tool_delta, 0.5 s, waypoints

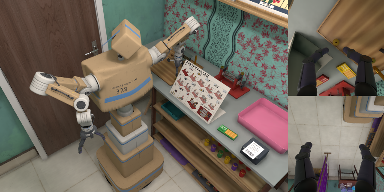R -305 1116 778, 0 100 0, 80 0 60, 126, tips 0 -74 146, 0 74 147. L 252 1256 1577, 0 100 1, 14 -1 99, 38, tips 0 27 146, 0 -27 147. Base. Camera 1345, -1 69 72, 100 2 0

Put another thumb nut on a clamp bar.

R500500500500500500500 L500501563501499501500t500500500i500499500 B500500500
